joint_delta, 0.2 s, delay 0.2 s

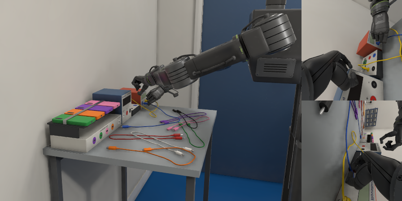R joints 47 49 -62 47 140 -47 -149, 617 -380 846, 70 2 -72, 1 100 4, 1, tips 15 29 90, 15 49 92, 5 36 62, -8 34 55, -18 33 50. L joints 64 -6 -86 61 5 -36 44, 624 -198 954, 56 -7 -82, -52 74 -42, 6, tips 14 -26 90, 15 -52 91, 5 -36 62, -8 -34 56, -18 -33 50. Torso joints 784. Base. Camera 178 1122 1255, 26 -93 -24, -96 -27 1

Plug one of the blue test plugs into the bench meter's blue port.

R492497531498469489513499t500504500i501495500m500500500r500500500l500500500 L501500500500501500500501t500500500i500500500m500500501r500499500l500500500 B500500500
